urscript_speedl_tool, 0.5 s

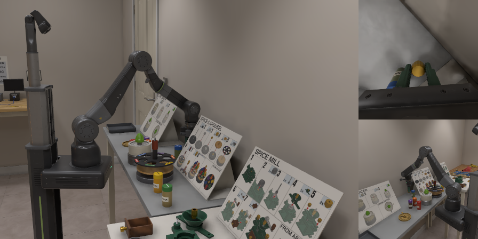R 72 576 1800, 0 100 0, 93 0 -37, 31. Camera 641, 0 22 97, 100 -2 0

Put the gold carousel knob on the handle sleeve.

speedl(in_tool([-0.059, -0.018, -0.234, -0.01, 0.00, -0.90]), a=5)
rq_move(255)
